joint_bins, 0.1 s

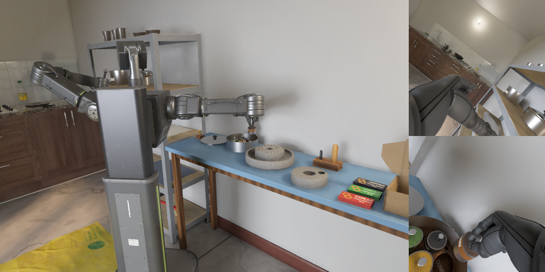R joints 68 94 -81 106 46 -31 51, 515 -510 132, 31 -7 -95, 93 -19 32, 1, tips 13 32 103, 20 41 105, 5 50 105, -8 36 47, -19 35 43. L joints 13 124 -3 141 -149 75 10, 474 382 423, 99 -4 -15, -5 -100 -6, 81, tips 13 10 103, 18 -89 104, 3 -89 105, -11 -90 102, -24 -88 86. Torso joints 674. Base. Camera -1120 -517 556, 94 17 -28, 16 -99 -5

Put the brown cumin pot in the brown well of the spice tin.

127 126 128 125 135 126 122 0 128 128 128 128 128 128 128 128 128 128 128 128 128 128 128 128 128 128 128 128 128 128 255 128 128 128 128 128 128 128 128 128 128 128 128 128 128 128 128 128 128 128
